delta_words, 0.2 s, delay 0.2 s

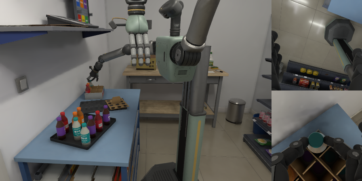R -491 490 1796, -52 77 38, 59 1 80, 24, tips 0 -23 145, 23 78 145, 0 19 147, -23 77 145. L 3 94 649, 0 100 0, -18 0 98, 126, tips 0 76 145, 23 -74 147, 0 -74 147, -23 -74 147. Base. Camera 636, 0 32 95, 100 1 0

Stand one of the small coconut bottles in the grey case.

R up 23 near 1 open 21t500487500i500514493m500512500r500516492 L right 0 B500500500
